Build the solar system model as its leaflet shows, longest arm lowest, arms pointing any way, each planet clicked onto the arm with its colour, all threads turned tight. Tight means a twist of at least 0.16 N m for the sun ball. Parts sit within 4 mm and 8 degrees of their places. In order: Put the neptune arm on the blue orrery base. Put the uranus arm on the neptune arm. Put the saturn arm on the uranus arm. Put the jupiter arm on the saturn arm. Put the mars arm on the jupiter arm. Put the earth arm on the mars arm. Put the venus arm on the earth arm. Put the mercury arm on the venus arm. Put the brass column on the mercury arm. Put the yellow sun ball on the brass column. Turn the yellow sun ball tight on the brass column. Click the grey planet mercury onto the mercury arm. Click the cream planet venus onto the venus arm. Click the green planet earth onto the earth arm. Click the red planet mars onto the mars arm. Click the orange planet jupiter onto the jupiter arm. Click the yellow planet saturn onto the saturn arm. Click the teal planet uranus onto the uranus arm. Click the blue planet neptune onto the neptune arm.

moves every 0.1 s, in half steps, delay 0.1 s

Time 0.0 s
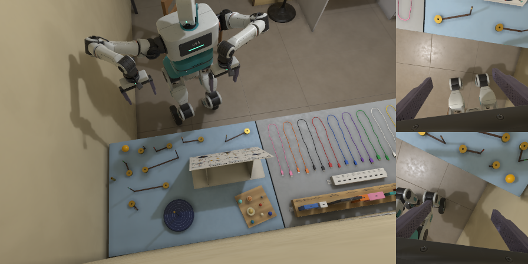C566 R412765416500600500409500458128e358719464 L520767433500600500410500457128e566717490

hold
R500496500 L500496500
R500484500e500484500 L500484500e500484500
R500470500e500468500 L500468500e500468500
R500458500e500458500 L500456500e500458500
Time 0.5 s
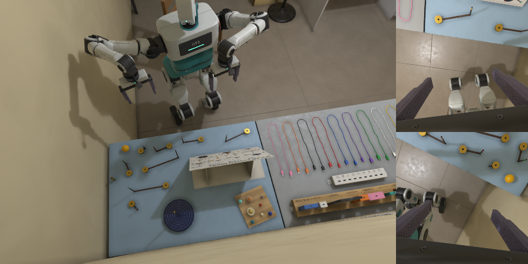C566 R412762416500600500409500458128e359715464 L520763433500600500410500457128e566714490

R500448500e502454502 L500448500e498454500
R500450500e502454502 L500450500e498456500
R500458500e500460500 L500460500e500460500
R500460500e500460500 L500462500e500460500
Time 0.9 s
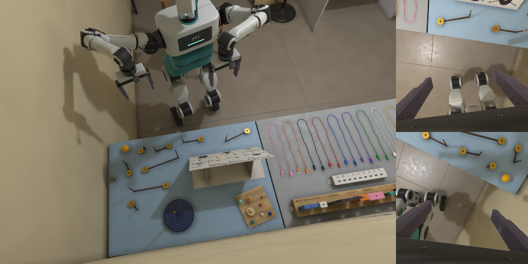C566 R412751416500600500409500458128e359705464 L520752433500600500409500457128e566704490

R500460500e500460500 L500460500e500460500
R500460500e500460500 L500460500e500460500
R500462500e500462500 L500462500e500460500
R500466500e498462500 L500464500e502462500
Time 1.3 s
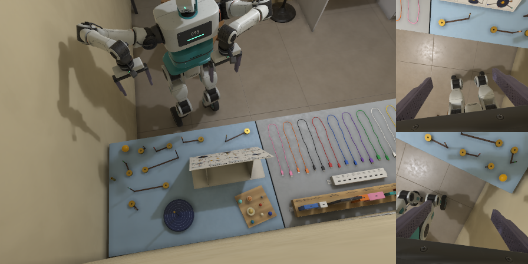C566 R412742416500600500409500458128e359696464 L520743433500600500410500457128e565695490

R500472500e496466498 L500472500e504464500
R500486500e496480498 L500486500e504478500
hold
hold
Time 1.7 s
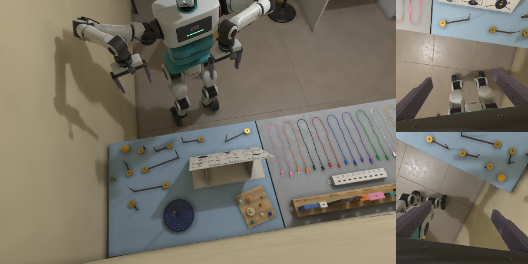C566 R412738416500600500409500458128e358692464 L520740433500600500409500458128e566690490

R500498500
hold
hold
B502500495
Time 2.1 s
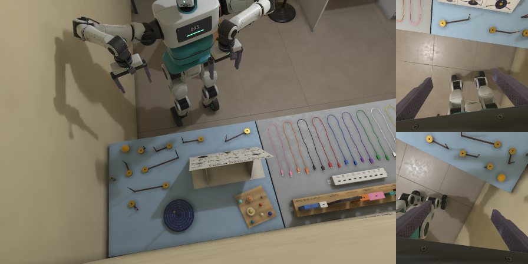C566 R412738416500600500409500458128e358692464 L520739433500600500410500457128e566690490

B508500484
B515500469
B521499456
R498502498 L498502496 B526498445
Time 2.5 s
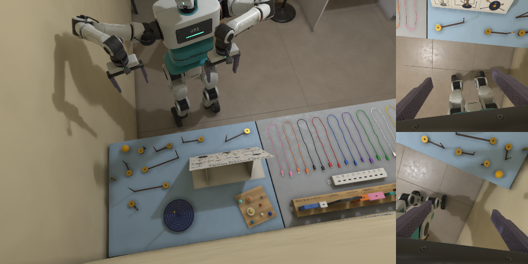C566 R405738416500600500406500466128e355692469 L514739424500600500406500466128e565690476

R496500500 B530498437
B533498431
B534498429
R500500500 B533498431
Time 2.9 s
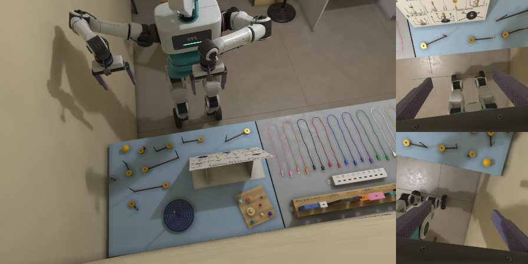C566 R387738418500600500401500486128e349692480 L495740403500600500401500486128e556690444

B531498435
B527499442
B522499452
B517499465
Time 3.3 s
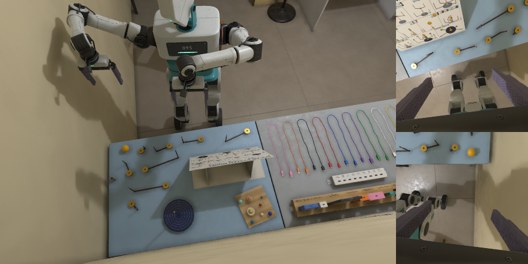C566 R372738423500600500400500504128e346692491 L476740389500600500400500504128e543690418

R503498501 L501498502 B510500479
R502500499 B504500493
R503498501 L504498502 B507500509
B517500525
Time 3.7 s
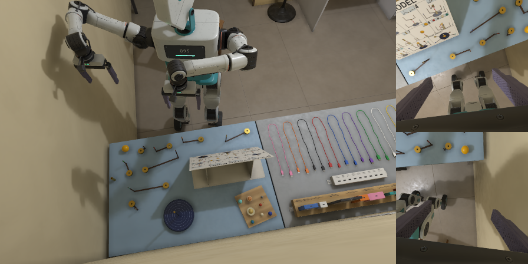C566 R370738423500600500400500507128e346692490 L473739386500600500400500507128e540690412

R501502493 L503502494 B529501539
R502504490 B538502551
B545503560
R504498498 L503500501 B550503566
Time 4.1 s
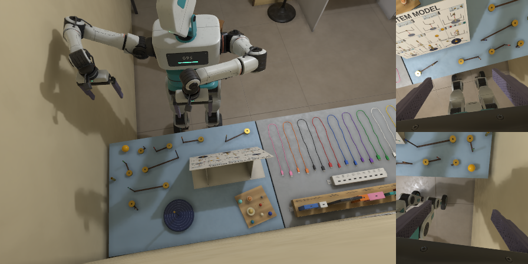C566 R383738392500600500400500492128e349692455 L490739370500600500400500491128e553690408

B551503569
B549503567
B544502561
B537502551
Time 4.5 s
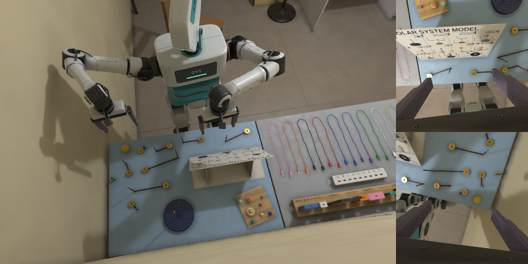C566 R407738353500600501404500472128e360691408 L516740354500600500404500471128e570690404

B528502539
B518501525
R496500504 B507500511
L494498502
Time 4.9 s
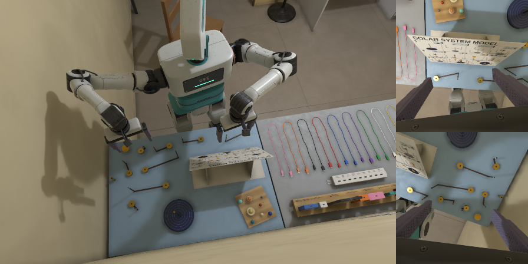C566 R419738339499600501407500463128e368691390 L528740349500600500407500463128e577690403

hold
hold
R502500498
R500500500
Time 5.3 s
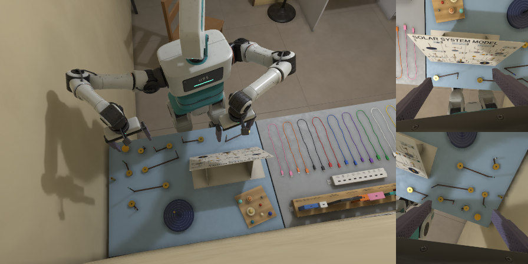C566 R418738340500600500407500464128e367692391 L527739350500600500407500463128e576690403

hold
hold
hold
B500500501
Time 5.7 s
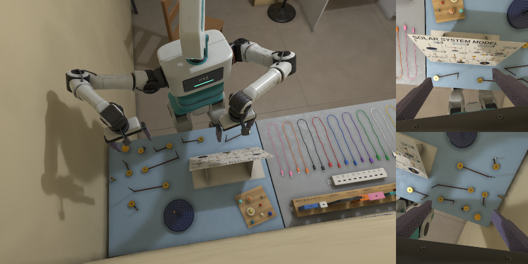C566 R418738340500600500407500464128e367692391 L527739350500600500407500463128e576690403

B500500511
B500500528
B500500544
R504500498 L504500500 B500500552
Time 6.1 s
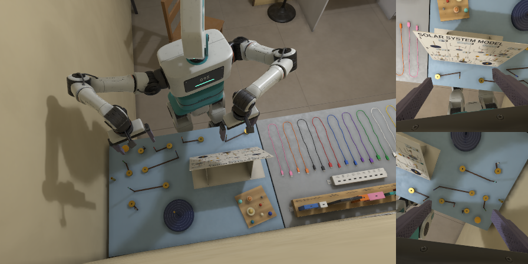C566 R427738335500600500410500457128e372692382 L534739353500600500410500456128e580690411

B500500550
L500500502 B500500540
B500500523
R498500502 L498500500
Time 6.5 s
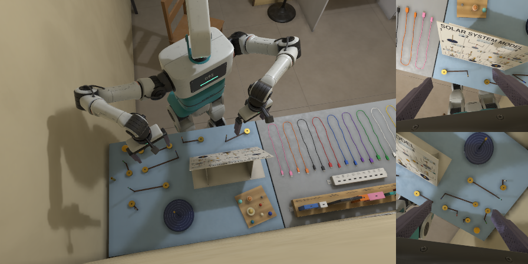C566 R442738329500600500416500446128e382691369 L546739361500600500416500446128e584690423

L496500498
hold
hold
R500500500
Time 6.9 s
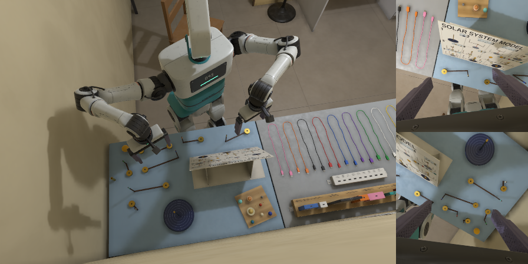C566 R441738329500600500416500446128e381692369 L546739361500600500416500446128e584690423

hold
hold
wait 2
R487528504504520502500 L519510529500486500500
R473558509506542503500 L539520559500470500500
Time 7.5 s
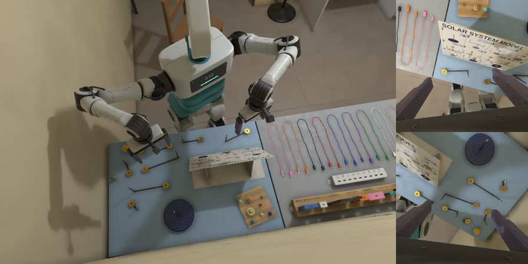C566 R441739329500600500415500448128e380693369 L546740361500600500417500445128e586690425

R466574512508556503500e472534513 L552526581500460500500
R462584513510562503500e474514529 L559530594500454500500
R458590515512566501500e477506537 L562532598502452500500
R458590515512568501500e479506536 L562532598502452500500
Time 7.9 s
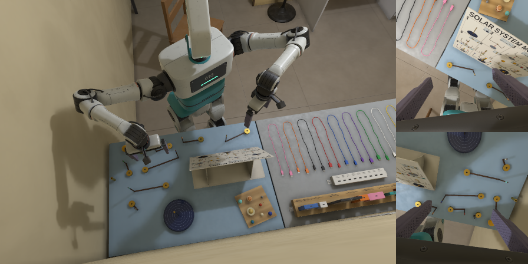C566 R433757332500600508401500489128e374699375 L558746380500600499439499421128e601693445

R458590515510568501500e483500538 L560534598502452500500
R460590515510566499500e487492537 L562532598502452500500
R462590513511566495500e492488533 L564532599502452500500
R462592511511566495500 L564532599502452500500
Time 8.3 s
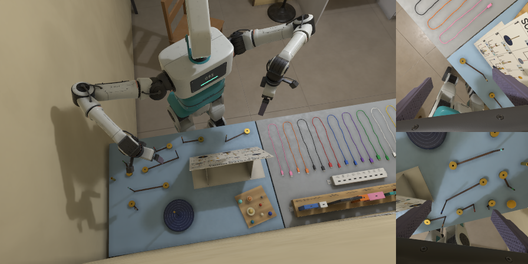C566 R424777335507599515409500541128e371698382 L572753402500600499471499404128e611700469

R462592511509566495500 L562534598502452500500
R462590511507566495500 L562532598504452500500
R461588509507566493500 L564532599504452500500
R463588507505566491500 L564532599502450498500
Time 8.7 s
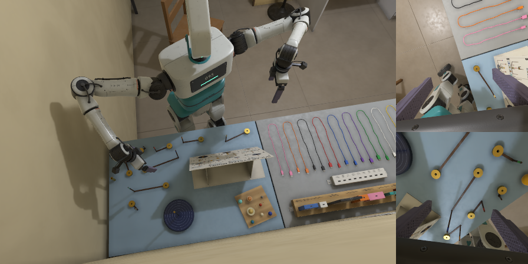C566 R416797338520597515441500581128e370697386 L586761423499600499508499400128e612715495

R463590507503566490500 L564532599502450498500
R463588507503566490460 L565532597502452498500
R465580504501560492460 L557530590502458498500
R469572502499554494460 L552528581504462499500
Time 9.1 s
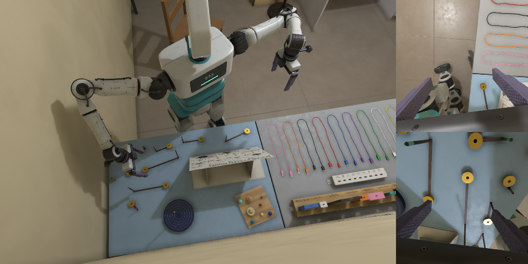C566 R408817339534594504489500599128e368701386 L600768444500600498544499410128e603733516

R476566501499548494500 L549524575504464500500e455534555
R488560499499540494460 L546520568502466498500e453518551
R494544497499530496462 L534516553502474498500
R498520500 L517508524
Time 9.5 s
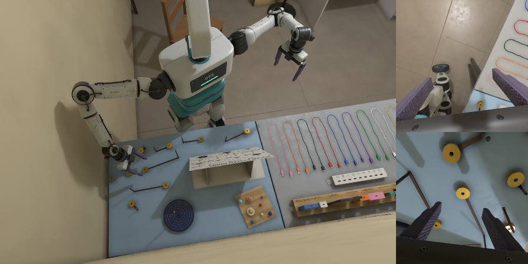C566 R404831339538592491523500597067e367707385 L609773460500600499566500425128e593739527

hold
R500500500 L502500500
hold
hold
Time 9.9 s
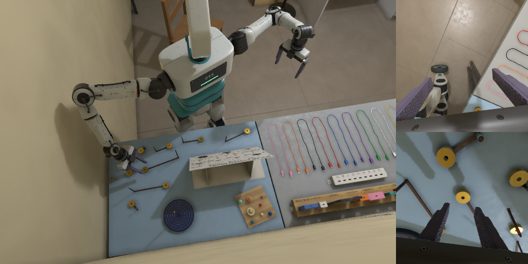C566 R403833339538592490526500597054e367707385 L611774462500600500568500427128e593739527

hold
R502530500
R502556498500502500500
R502554496
R500538500
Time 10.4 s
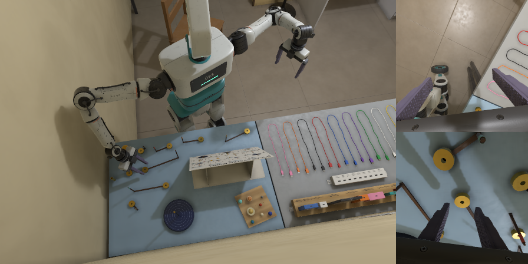C566 R404840339538592489527500596054e366714381 L611774462500600500568500426128e593739527

R500520502
hold
hold
R500500500502500500460
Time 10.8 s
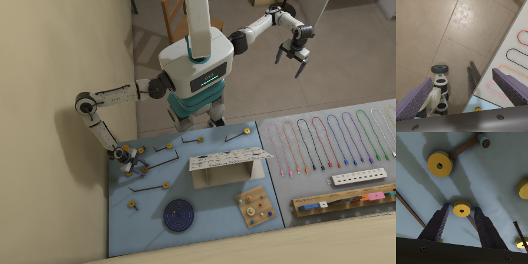C566 R404844339538592489527500596054e366716380 L611774462500600500568500426128e593739527

R500500500502500500460
R500500500500500500460
hold
R500500500500500500465
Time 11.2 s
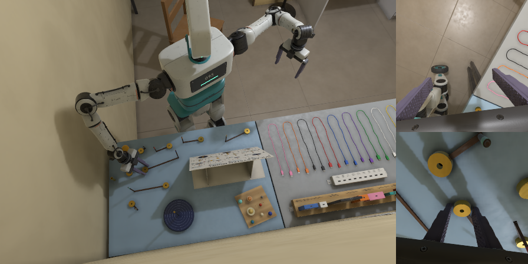C566 R404844339538592490527500596035e366716379 L611774462500600500568500426128e593739527

hold
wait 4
R500466500
R500432500
R500404502500502500500
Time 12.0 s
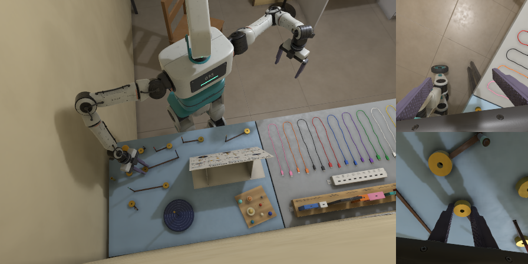C566 R404839339537592490527500596035e367710383 L610774462500600500568500426128e593739527

R500388500500504498500
R500380500500504498500
R500380498500504498500
R502382498500504498500
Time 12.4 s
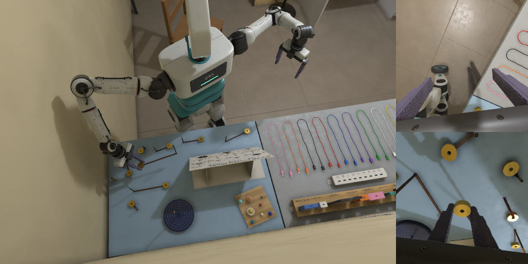C566 R404814339537592489530500596035e370693396 L611774462500600500568500426128e593739527

R504382497500504498500
R510382487500504498500
R519388476500504498500
R534404454500506498500
